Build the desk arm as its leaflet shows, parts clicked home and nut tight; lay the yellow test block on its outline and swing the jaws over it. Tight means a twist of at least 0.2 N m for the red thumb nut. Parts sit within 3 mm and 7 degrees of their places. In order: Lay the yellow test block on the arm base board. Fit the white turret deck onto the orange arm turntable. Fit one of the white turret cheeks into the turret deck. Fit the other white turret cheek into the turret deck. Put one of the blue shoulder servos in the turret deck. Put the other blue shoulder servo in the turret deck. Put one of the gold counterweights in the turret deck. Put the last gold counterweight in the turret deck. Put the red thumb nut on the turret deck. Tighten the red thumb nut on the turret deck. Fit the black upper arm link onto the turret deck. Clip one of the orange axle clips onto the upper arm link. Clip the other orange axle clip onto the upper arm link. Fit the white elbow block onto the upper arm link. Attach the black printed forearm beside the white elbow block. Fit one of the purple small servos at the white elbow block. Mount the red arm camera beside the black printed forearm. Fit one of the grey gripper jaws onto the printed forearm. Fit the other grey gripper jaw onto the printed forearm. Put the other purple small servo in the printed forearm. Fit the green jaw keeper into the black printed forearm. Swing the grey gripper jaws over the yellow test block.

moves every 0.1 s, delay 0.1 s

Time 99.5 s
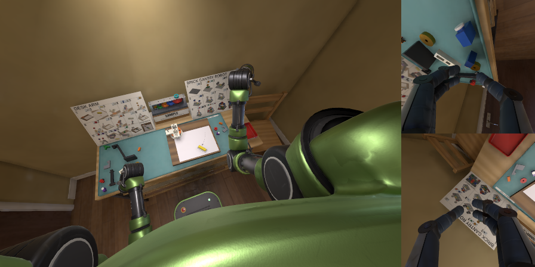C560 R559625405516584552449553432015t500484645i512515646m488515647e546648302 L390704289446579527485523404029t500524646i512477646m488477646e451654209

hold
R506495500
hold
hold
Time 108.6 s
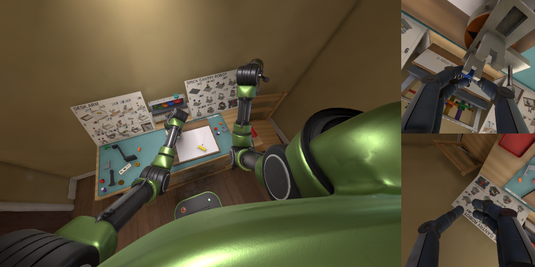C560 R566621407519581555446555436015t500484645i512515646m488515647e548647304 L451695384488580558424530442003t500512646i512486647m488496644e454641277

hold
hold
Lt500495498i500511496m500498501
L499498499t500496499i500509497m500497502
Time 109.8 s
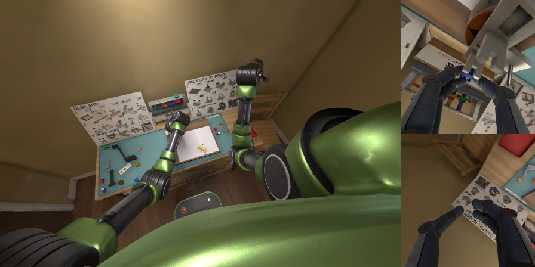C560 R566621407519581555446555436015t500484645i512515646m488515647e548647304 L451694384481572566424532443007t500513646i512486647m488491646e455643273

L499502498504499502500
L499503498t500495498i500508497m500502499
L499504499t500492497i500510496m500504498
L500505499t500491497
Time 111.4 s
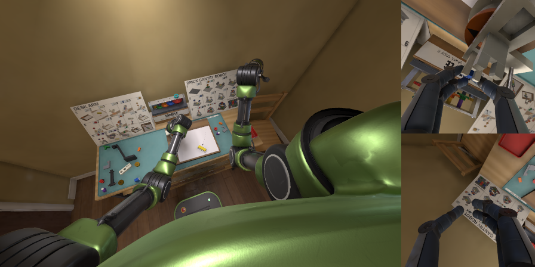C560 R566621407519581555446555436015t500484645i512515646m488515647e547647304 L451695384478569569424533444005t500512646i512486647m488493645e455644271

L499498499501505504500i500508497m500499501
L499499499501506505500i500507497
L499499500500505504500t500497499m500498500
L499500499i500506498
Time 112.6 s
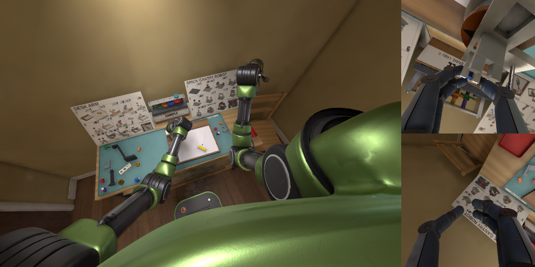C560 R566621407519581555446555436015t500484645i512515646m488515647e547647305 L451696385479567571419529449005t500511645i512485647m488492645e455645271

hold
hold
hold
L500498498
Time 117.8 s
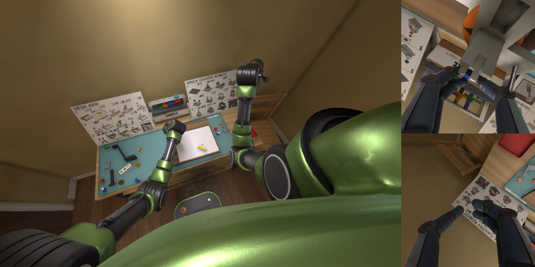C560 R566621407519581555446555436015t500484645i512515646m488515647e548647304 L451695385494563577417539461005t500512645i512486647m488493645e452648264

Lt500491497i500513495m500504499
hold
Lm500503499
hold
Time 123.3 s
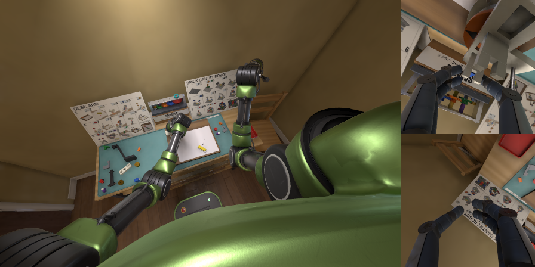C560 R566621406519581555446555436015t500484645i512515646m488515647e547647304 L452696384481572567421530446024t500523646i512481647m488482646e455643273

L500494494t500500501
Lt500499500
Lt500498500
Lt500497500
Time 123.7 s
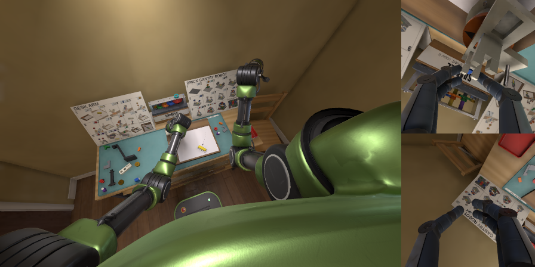C560 R566620407519581555446555436015t500484645i512515646m488515647e548647304 L452694383482572567421530446024t500523646i512481647m488482646e455644271

Lt500498500
hold
R495501495500499502500 L499496496
R486506488500498506500 L500490491
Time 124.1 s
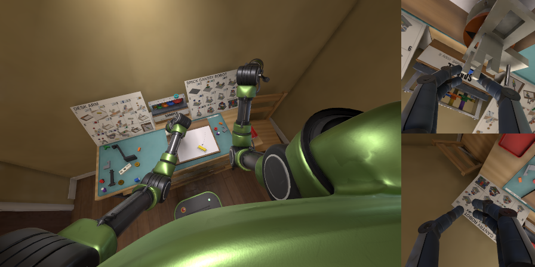C560 R566621406518582555446555436015t500484645i512515646m488515647e548647304 L452694383482572567421530446022t500521646i512481647m488482646e455645271

R472513478500496513500 L501482486
R456521466499495521500 L502476481
R443527456498493529500 L497469477501499500500
R436532451495493535500 L486461473503497499500
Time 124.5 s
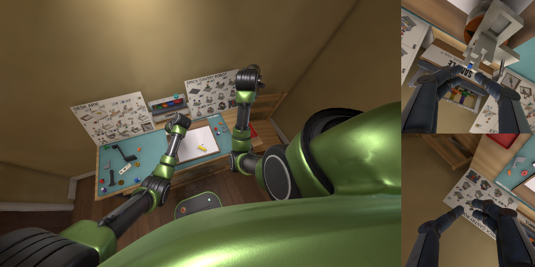C560 R557625400505583555441547434015t500484645i512515646m488515647e547649299 L452689379482572567421530446022t500521646i512481647m488482646e455646267

R432534449492494540500t500499500i500501500m500501500 L469456470505494499500
R431536448488495542500 L452453470508491498500
R430536448485497544500t500498500i500502500m500502500 L439452470510489498500
R430536448481499545500i500501500 L431452471512487498500
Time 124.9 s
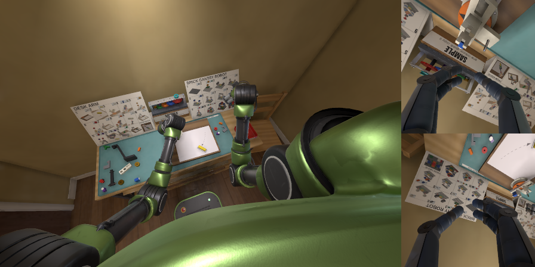C560 R533638383462580546432510427017t500483645i512516646m488516647e547654282 L440674370478567571426536443022t500521646i512481647m488482646e450651258

R430537449476501545500t500498500i500502500m500502500 L428451471513486499500
R430537448471504543500 L427451471514485499500
R430537449467507541500t500498500i500502500m500502500 L428451470515484500500
R430537448463509537500 L428451471516483501500
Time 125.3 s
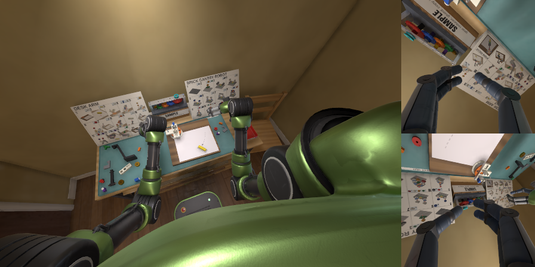C560 R511649368429565528437460434021t500481645i512518646m488518647e548656270 L418659362468557575436545438022t500521646i512481647m488482646e445653251

R429538449459511533500t500498500i500502500m500502500 L428452471516482502500
R429538448456513528500 L428452471517482503500
R429538448453515523500t500498500i500502500m500502500 L428452471517481503500
R429538448451517517500m500502500 L428452471517481504500
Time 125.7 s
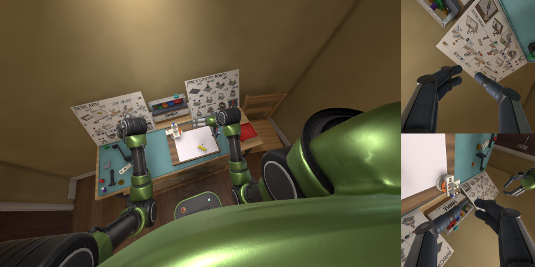C560 R488660352413547514450419469025t500479645i512520647m488520647e549656263 L395644353453543577447555436022t500521646i512481647m488482646e441654248

R428537448450517511500t500498500i500502500m500502500 L428451472517481505500
R428537448449518504500m500502500 L428451472516482505500
R428537448450517498500t500498500i500502500m500502500 L429451472516482506500
R427536448451517493500 L429452472515483506500
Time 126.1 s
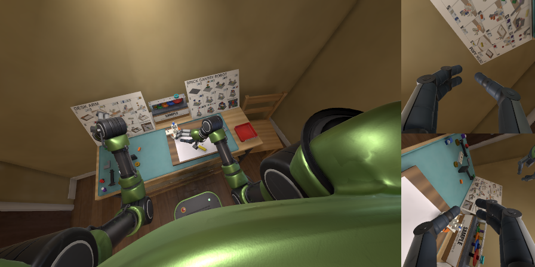C560 R469670338411544508458411517028t500477645i512522647m488522647e549656263 L376630346439530573455563437022t500521646i512481647m488482646e439653249

R427536448453516488500 L429451472514483507500
R427535448456515484500i500501500 L428451472513484507500
R427535448459513480500 L429451472512485508500
R426535448462511477500 L429452472511486507500
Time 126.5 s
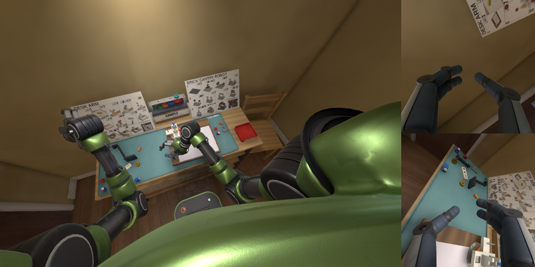C560 R444682321419558497455441567031t500476646i512523647m488523647e540655273 L350613337424513563462570440022t500521646i512481647m488482646e430651255

R426535448465510475500 L436456474509488506500
R426534448468508474500 L448463478507491505500
R430533451473507475500 L463473484504494504500
R439532457478505479500
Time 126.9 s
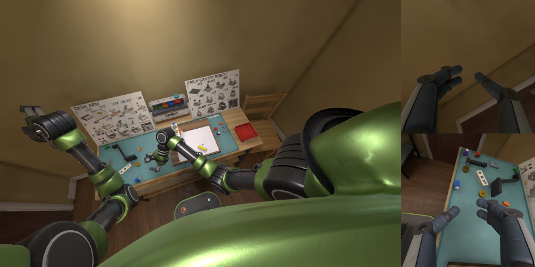C560 R422694305435574481453481586031t500476646i512524647m488523647e522650283 L332601330417504555464573442022t500521646i512481647m488482646e422647260

R452530466484504484500 L492491495
R467529476
R479523485496501495500
R490515492
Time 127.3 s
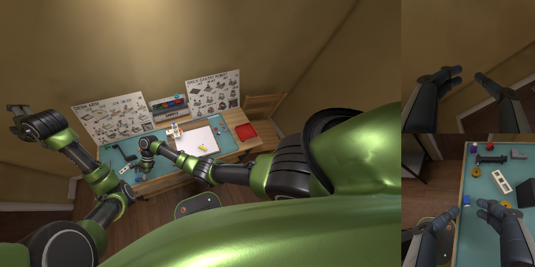C560 R409704296445579472454500589031t500476646i512524647m488523647e507642287 L330599329416502554464573442022t500521646i512481647m488482646e420646260

R496507496 L502499499
hold
hold
hold
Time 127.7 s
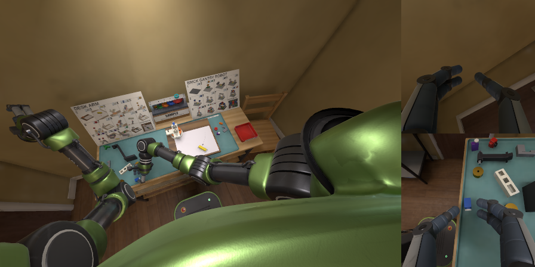C560 R408706295446579472454500589031t500476646i512524647m488523647e505641287 L330599329416502554464573442022t500521646i512481647m488482646e420646260

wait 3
R502499500 L504499500
L505498500
hold
R502499500
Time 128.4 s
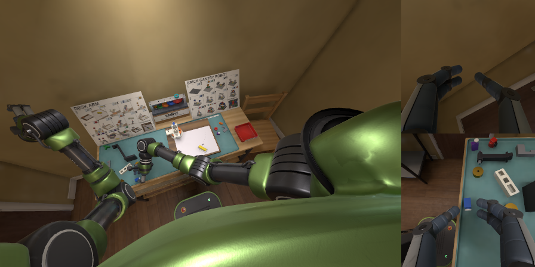C560 R408706295446579472454500589031t500476646i512524647m488523647e505641287 L331599329416502554464573442022t500521646i512481647m488482646e420646260

hold
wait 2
R500503498t500502500i500498500m500498500
R498508496t500506498i500495499m500495499
R495513494t500503499i500498499m500497499
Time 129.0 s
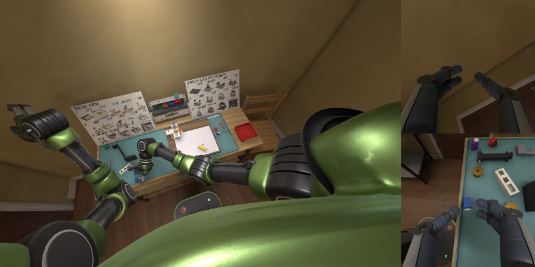C560 R408706295446580472454500589029t500477645i512523647m488522647e505641287 L331599329416502554464573442022t500521646i512481647m488482646e421646260

R493517494499501500500t500499500i500499500m500501500
R493517494t500498501i500501500m500502500
R494514496i500501501
R497509497
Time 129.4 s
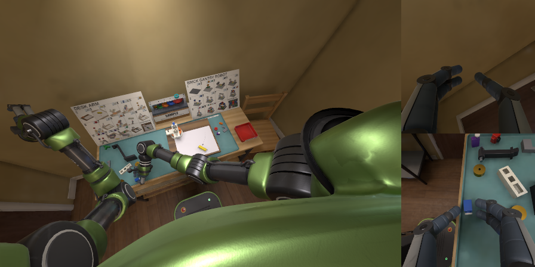C560 R405712293446579472455501589027t500477645i512521646m488522646e501638288 L331599329416502554464573442022t500521646i512481647m488482646e421646260

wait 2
L502499499
hold
R501499499t500505500i500494499m500493500
Ri500494499m500490500
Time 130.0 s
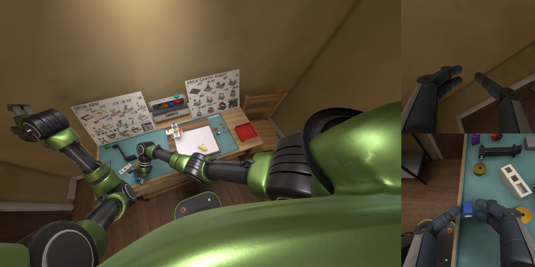C560 R405713293446579472455501589027t500477645i512522647m488522646e499638289 L331599329416502554464573442022t500521646i512481647m488482646e421646260

Rt500505500i500495500m500496500
Rt500505500i500496500m500496500
Rt500505500i500496500m500497500
Rt500503499i500498499m500498499
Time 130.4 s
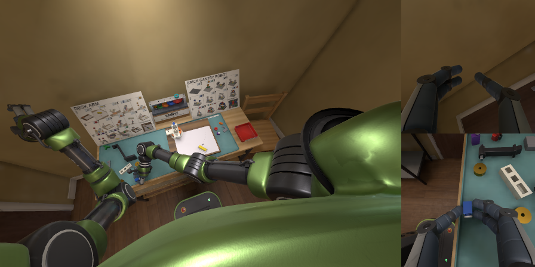C560 R404713293446579472455501589015t500483645i512516646m488515646e499637289 L331599329416502554464573442022t500521646i512481647m488482646e421647260

Rt500508497i500494498m500494498
Rt500513494i500490496m500489496
Rt500514493i500489495m500488495
Rt500514494i500488495m500487495
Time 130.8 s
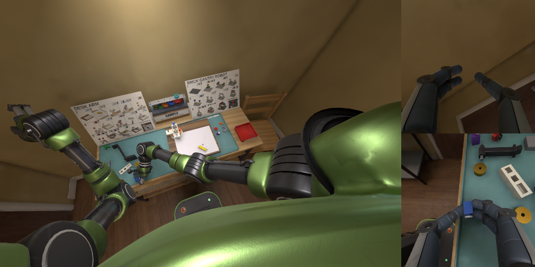C560 R404713293446579472455501589011t500486645i512514646m488514646e499638289 L331599329416502554464573442022t500521646i512481647m488482646e421647260

hold
Rt500513495i500488496
hold
hold
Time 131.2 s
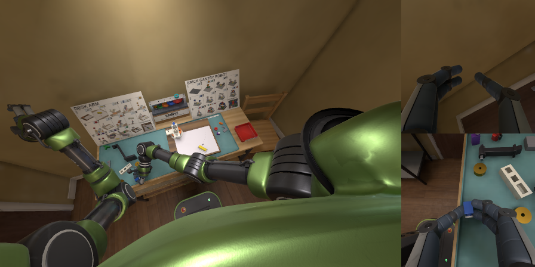C560 R404713293446579472455501589011t500486644i512514646m488514646e499637289 L331599329416502554464573442022t500521646i512481647m488482646e421647260

R501491499 L507510495497501499500
R502482500 L513523490493502497500
R503473502501502500500 L522544481485505494500
R508469507503505499500 L530559474478507491500t500502500i500498500m500497501
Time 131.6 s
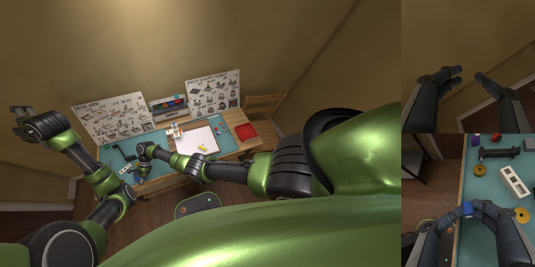C560 R405710293446579472455501589011t500486644i512514646m488514646e501639288 L333604327417506555465571439022t500521646i512481647m488482646e423648257

R519470520505512497500 L535570469471510488500
R531473534508520494500 L538575468467512486500t500503499i500497499m500496500
R542475548509531492500 L538577468464514483500t500503500i500497500m500497500
R548475556511540491500 L538579468462516481500t500503500i500497500m500497500
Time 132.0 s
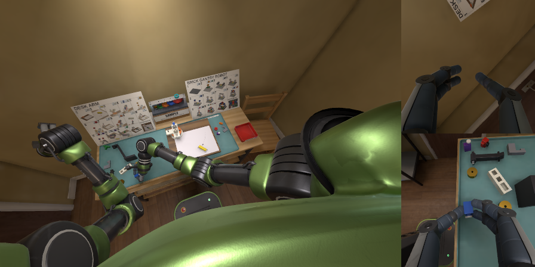C560 R410702301446583484467497594011t500486644i512514646m488514646e512646285 L343626319425533558465555424027t500523646i512479646m488479647e432653246

R551475560511548492500 L537579468461517480500t500504500i500496500m500496500
R551475560510552494500 L537579468460518478500i500496500m500496500
R551475559508554496500 L537579468461519477500t500504500i500495500m500495500
R550476559506555499500 L537579468462519476500t500503500
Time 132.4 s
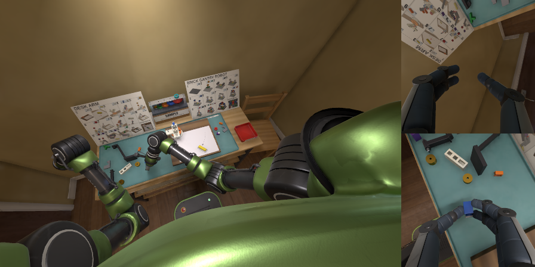C560 R425695320455587519515487598011t500486644i512514646m488513646e527652279 L354651309446569548459528413035t500527646i512474647m488474647e436655240

R549476559504555503500 L537580469464519475500t500503500i500496500m500496500
R550476561503555506500 L537580469467518475500i500498500m500498500
R551476563502554510500 L537581469470517476500
R552476565502551512500 L536579470473516477500t500501500
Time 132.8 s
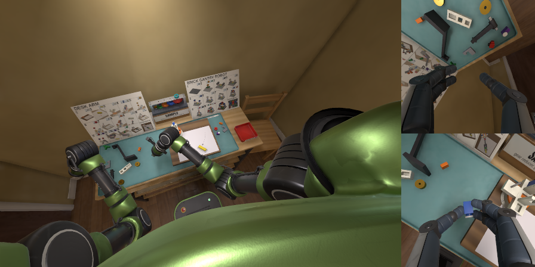C560 R438688337470586542561484578011t500486644i512514646m488513646e534654276 L364674301471592528448510415042t500530646i512471647m488471647e438655237

R552482565501546514500 L532573473478514481500
R549490561501539514500 L526565478483511485500
R537508545501527511500 L517553486489507490500
R522525526 L510542492
